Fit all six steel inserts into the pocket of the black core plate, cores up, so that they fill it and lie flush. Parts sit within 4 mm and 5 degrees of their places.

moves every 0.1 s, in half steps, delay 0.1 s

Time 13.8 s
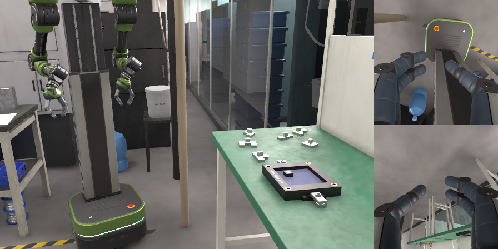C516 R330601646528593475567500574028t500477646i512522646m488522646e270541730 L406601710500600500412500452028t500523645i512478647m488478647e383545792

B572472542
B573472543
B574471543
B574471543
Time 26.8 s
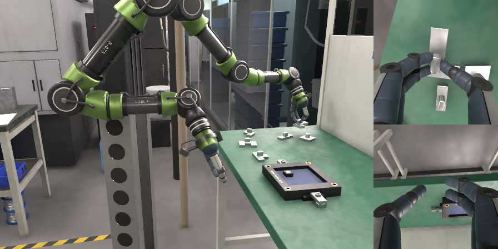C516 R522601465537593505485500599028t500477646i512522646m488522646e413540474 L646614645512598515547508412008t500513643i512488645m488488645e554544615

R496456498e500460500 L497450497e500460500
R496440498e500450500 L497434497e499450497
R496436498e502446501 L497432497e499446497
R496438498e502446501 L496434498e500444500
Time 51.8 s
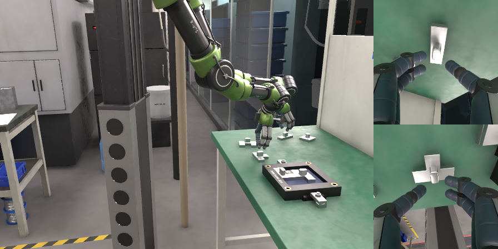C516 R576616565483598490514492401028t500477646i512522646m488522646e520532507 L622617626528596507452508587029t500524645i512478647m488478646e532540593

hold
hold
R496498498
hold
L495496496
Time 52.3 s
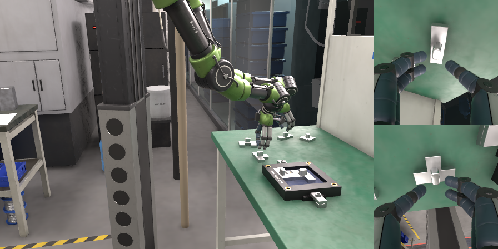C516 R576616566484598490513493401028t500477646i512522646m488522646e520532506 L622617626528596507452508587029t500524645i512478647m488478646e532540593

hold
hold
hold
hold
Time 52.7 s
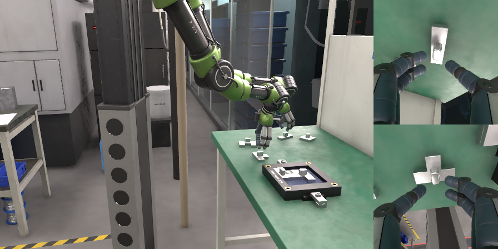C516 R576616565484598490513493401028t500477646i512522646m488522646e520532506 L622617626528596507452508587029t500524645i512478647m488478646e532540593

R499512497
R500526496
R499538493497498501500
R500538496t500505500i500497501m500497501
R498532495t500512500i500489501m500489501
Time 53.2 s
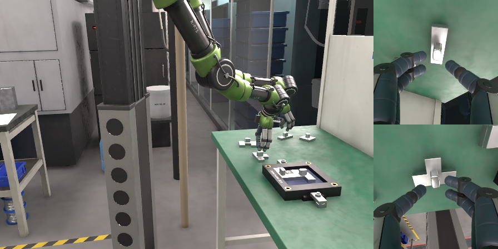C516 R576620565483598490514492401028t500477646i512522646m488522646e523530508 L622617626528596507452508587029t500524645i512478647m488478646e532540593

R499522497t500504499i500498500m500498500
Rt500514495i500489496m500489496
Rt500500499i500495499m500495499
Rt500512496i500489497m500489497
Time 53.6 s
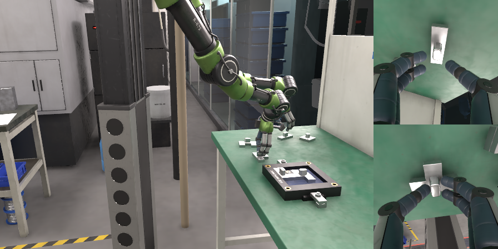C516 R577624565483598489514491401012t500486644i512514645m488514645e525528510 L622617626528596507452508587029t500524645i512478647m488478646e532540593

Rt500521490i500483493m500483493
R496500498t500530483i500477489m500477489
hold
hold
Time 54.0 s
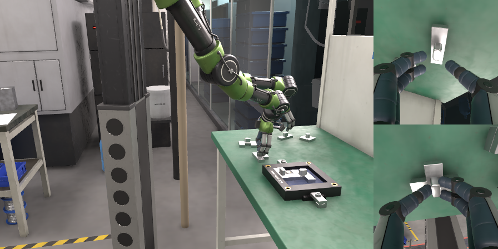C516 R577624565483598489514491401008t500488644i512512646m488512646e525528510 L622617626528596507452508587029t500524645i512478647m488478646e532540593

hold
R496494498m500477489
R497488497
R497478497
R498464499
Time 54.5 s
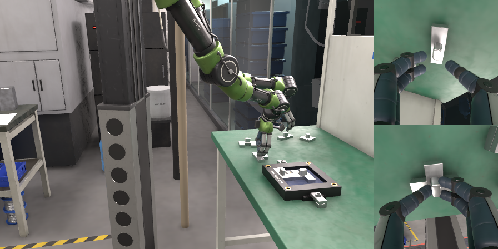C516 R576623565483598489514491401008t500488644i512512646m488512646e524529509 L622617626528596507452508587029t500524645i512478647m488478646e532540593

R498454499
R498448499
R498452499
R498460499
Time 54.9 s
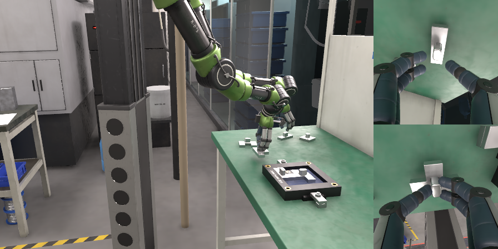C516 R577616565484598489514492401008t500488644i512512646m488512646e520532507 L622617626528596507452508587029t500524645i512478647m488478646e532540593

hold
hold
hold
hold
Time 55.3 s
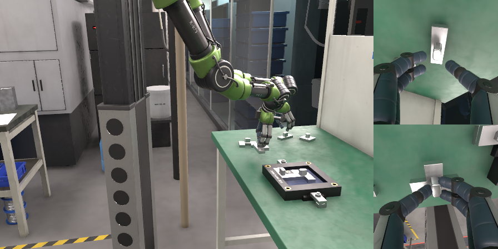C516 R576614565483598489514491401008t500488644i512512646m488512646e520532506 L622617626528596507452508587029t500524645i512478647m488478646e532540593

hold
hold
R496494498
hold
hold
Rt500527485i500477489
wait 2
R502490490503488499500
R508486482503472499500
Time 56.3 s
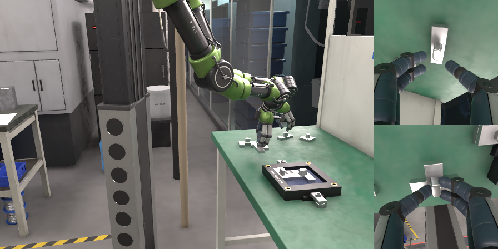C516 R576613565484598489515492402008t500487644i512512646m488512646e520532506 L622617626528596507452508587029t500524645i512478647m488478646e532540593

R515480470500448500500
R524478460500430500500
R530474452500414500500
R532474446500404500500
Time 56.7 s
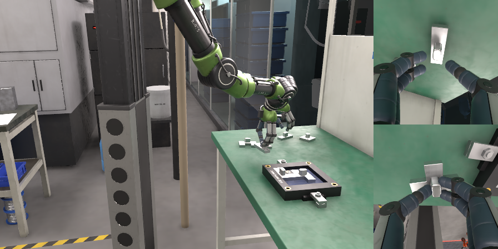C516 R580611559489598485547492412008t500487644i512512646m488512646e525529507 L622617626528596507452508587029t500524645i512478647m488478646e532540593

R531472444500400500500
R531474444500398500500
R528476445501404494500
R527478448503412484500
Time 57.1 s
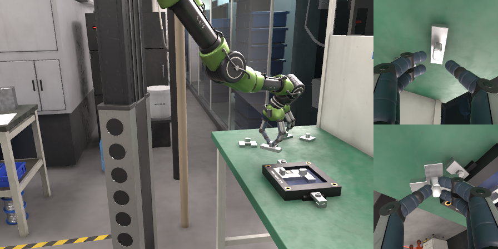C516 R586607550499598482586491450008t500487644i512512646m488512646e530525509 L622617626527596507452508587029t500524645i512478647m488478646e532540593

R523476451509426469500
R518474453511434459500
R515474454510432456500
R518476453503424458500
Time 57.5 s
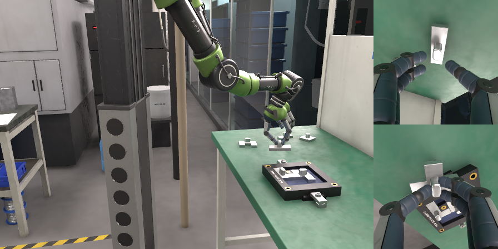C516 R590604543524597491596475487008t500487644i512512646m488512646e519534502 L622617626528596507452508587029t500524645i512478647m488478646e532540593

R523484453495416467500
R524490454485412478500
R525496457478412490500
R525502457473412501500
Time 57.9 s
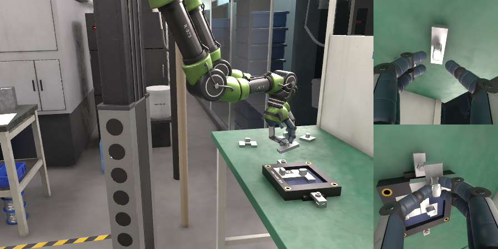C516 R595602536539592502586462533008t500487644i512512646m488512646e513538497 L622617626528596507452508587029t500524645i512478647m488478646e532540593

R528508456468414514500
R530512452465416526500
R533512449466416529500
R534512447470416528500
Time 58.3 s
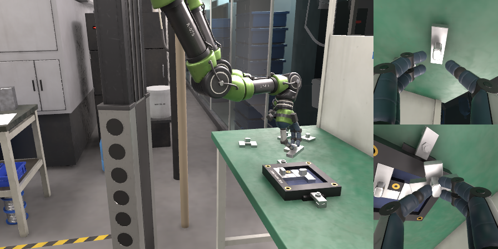C516 R600605528528596502563480575008t500487644i512512646m488512646e520534500 L622617626528596507452508587029t500524645i512478647m488478646e532540593

R532508446479414519500
R530504446489410510500
R528504447497412503500i500477488m500476488
R527504448498416499500
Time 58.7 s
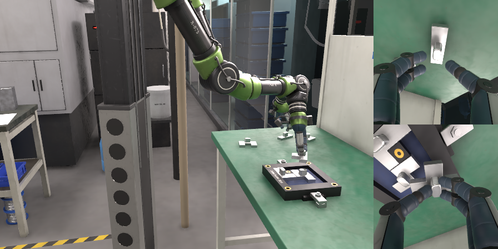C516 R605606520518598505521491597008t500488644i512512646m488512646e522534498 L622617626527596507452508587029t500524645i512478647m488478646e532540593

R520508459498430499500
R515508470498448499500
R508504482499470497500
R502502490501486498500
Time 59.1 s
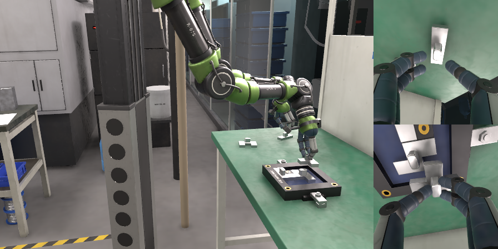C516 R609608514515598510489492599008t500487644i512512646m488512646e519536494 L622617626528596507452508587029t500524645i512478647m488478646e532540593

hold
hold
hold
R496506498
R496516498502500501500
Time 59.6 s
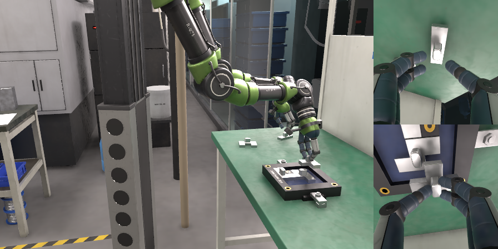C516 R609609514516598510486492599008t500487644i512512646m488512646e518536494 L622617626528596507452508587029t500524645i512478647m488478646e532540593

R497524501
R497524501t500526486
R497520501
R496518498
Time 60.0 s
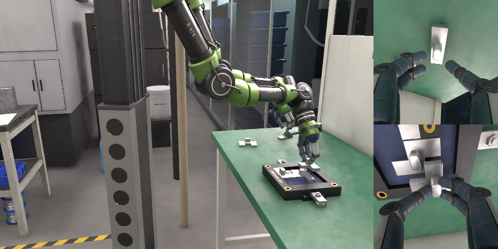C516 R609613514515598511487491599008t500487644i512512646m488512646e519535494 L622617626528596507452508587029t500524645i512478647m488478646e532540593

R496516498
R496514498
R498514499
R498514499
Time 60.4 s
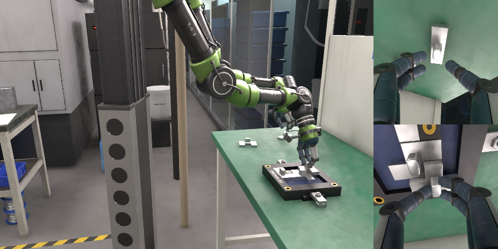C516 R609616514515598511487491599008t500487644i512512646m488512646e520535495 L622617626528596507452508587029t500524645i512478647m488478646e532540593

R499514497
R499510497
R499506497
hold
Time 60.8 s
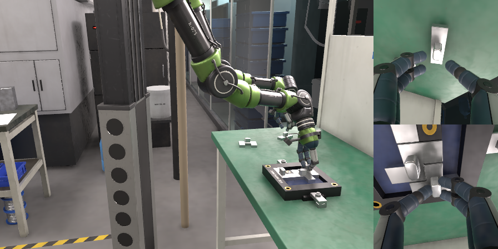C516 R609618514515598511486491599008t500487644i512512646m488512646e521534495 L622617626528596507452508587029t500524645i512478647m488478646e532540593

hold
hold
hold
R498502499t500514494i500488495m500487495 L501512498
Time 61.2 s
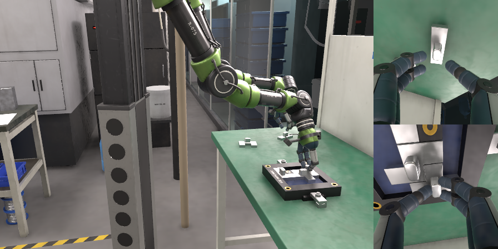C516 R609619514515598511486491599008t500487644i512512646m488512646e521534495 L622617626528596507452508587029t500524645i512478647m488478646e532540593

Rt500500501i500499500m500499500 L501524498
Rt500498500i500501500m500501500 L501536498
Rt500498500i500503500m500503500 L501536498t500496500i500505500m500504500
Rt500497499i500504500m500504500 L501530498t500488500i500512500m500512500
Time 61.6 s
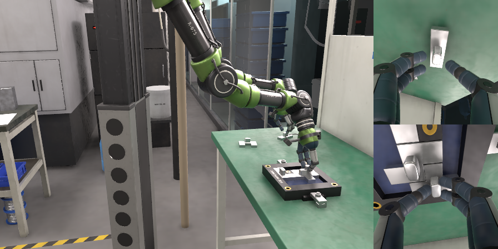C516 R609619514515598511486491599012t500485644i512514646m488514646e522534495 L622621626527596507452508587028t500523645i512478647m488478646e534539593

R496496498t500494500i500507500m500507500 L501520498t500493498i500506498m500506499
R496480498t500492500i500507500 Lt500498500i500503500m500502500
R493460497t500495501m500505500 Lt500499500i500502500m500503500
R481446494501498498500 Lt500487496i500511497m500510497
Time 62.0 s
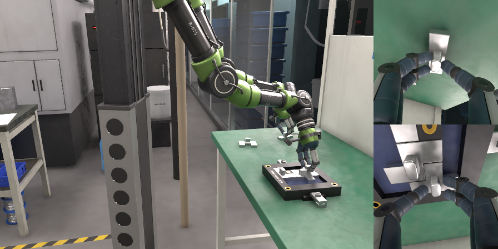C516 R609617514515598511486491599026t500478644i512521646m488520646e521535495 L623624626528596507452508587015t500517645i512485647m488484646e536538593

R465440491502498494500t500499501m500502500 L496498498t500475488i500520492m500520492
R432442486503498488500i500501501 Lt500470482i500524487m500523488
R402446479504498480500 Lt500472483i500524488m500522489
R370450472506498472500 Lm500523489
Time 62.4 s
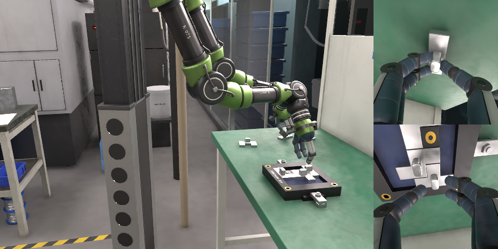C516 R601608513520597513485490598028t500477645i512523647m488522646e507541490 L623624626527596507452508587008t500513644i512488646m488488646e536538593

R349454467506498470500
R337458464504498476500 L496492498t500473485
R332464464501498483500 L496488498
R332474464499498493500 L498476499
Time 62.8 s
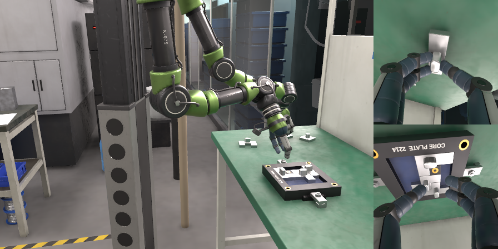C516 R577601508534593515483491598029t500477645i512523647m488522646e478546478 L622624626528596507452508587008t500513644i512488646m488488646e536538593

R334484465496498500500 L501466498
R341494466 L501456498
R352500468497498501500 L499450497
R380504474498498499500 L496452498
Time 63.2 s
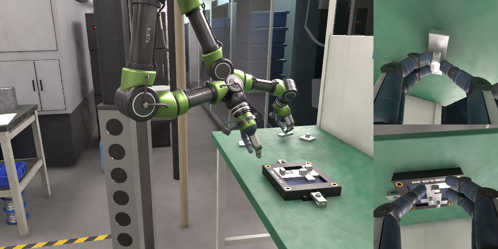C516 R551599503534593513482493598029t500477645i512523647m488522646e458543463 L622618626528596507452508587008t500513644i512488646m488488646e534539593

R410506481499498497500 L496460498
R448504488
R475502493
L499494502
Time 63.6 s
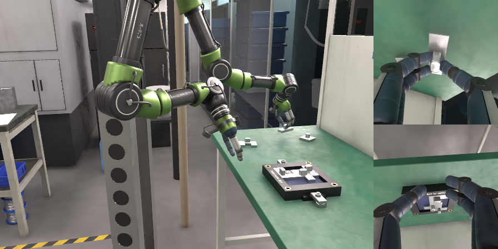C516 R540599501535593513481493598029t500477645i512523647m488522646e452539454 L622614626528596507452508587008t500513644i512488646m488488646e532540593

hold
hold
Li500525487
hold
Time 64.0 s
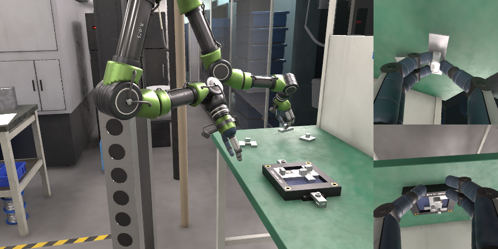C516 R540600501535593513481493598029t500477645i512523647m488522646e452539454 L622614626527596507452508587008t500513644i512488646m488488646e532540593

L498494495
L494492480500502500500
L488486458500506500500
L479480423500510500500
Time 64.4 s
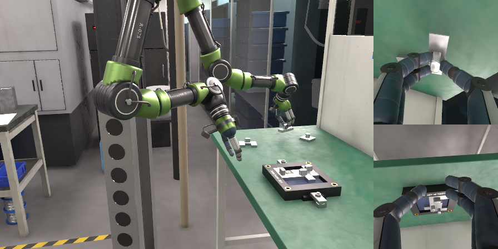C516 R540600501535593513481493598029t500477645i512523647m488522646e452539454 L622613624528596507453508588008t500513644i512488646m488488646e531540592

L472474394498512499500
L465470369498514499500
L461468354498516499500
L460470347498516499500
